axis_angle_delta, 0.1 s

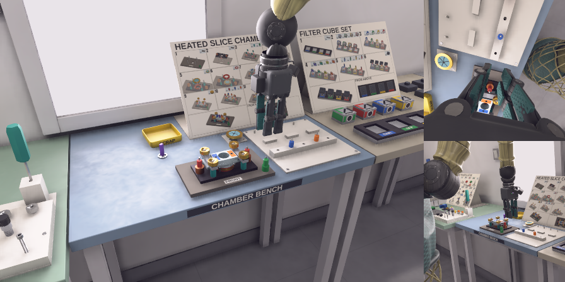R 518 -386 103, 0 0 -100, -76 65 0, 25. Base. Camera 298 285 440, 44 -76 -48, -87 -49 -2

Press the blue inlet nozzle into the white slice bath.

position: -2.3 -3.3 -0.4; rotation: 0.02 0.01 -1.00 1.5
base: 0.0 0.0 0.0
